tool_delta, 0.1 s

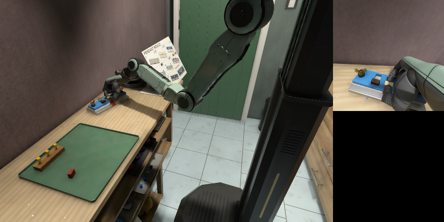R -335 546 996, -31 90 -31, -75 -2 67, 2, tips 22 40 128, 24 68 130, 8 54 76, -13 52 67. Base. Camera 585, -1 54 84, 100 2 0

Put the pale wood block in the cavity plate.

R500500500500500500498t501511495i502491495m500500500r500500500 B500500500
